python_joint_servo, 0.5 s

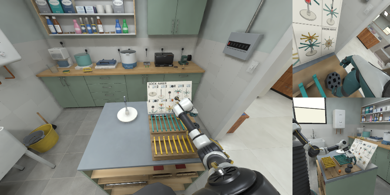R joints 16 37 78 0 -88 77, 424 -595 71, 0 0 -100, 8 -100 0, 73, tips 15 3 124, 24 91 125, 6 91 125, -10 40 66, -21 39 60. Torso joints 455. Base. Camera 69 -43 692, 72 -34 -60, -43 -90 0
arm.servo_j([0.281, 0.652, 1.357, -0.009, -1.531, 1.344])
arm.gripper.move(0.073)
arm.move_thumb(0.015, 0.003, 0.124)
arm.move_index(0.024, 0.091, 0.125)
arm.move_middle(0.006, 0.091, 0.125)
arm.move_ring(-0.010, 0.040, 0.066)
arm.move_little(-0.021, 0.039, 0.060)
torso.move(0.455)
base.move(0.000, 0.000, 0.000)

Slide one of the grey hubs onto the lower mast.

arm.servo_j([0.270, 0.643, 1.359, -0.014, -1.527, 1.351])
arm.move_little(-0.021, 0.039, 0.059)
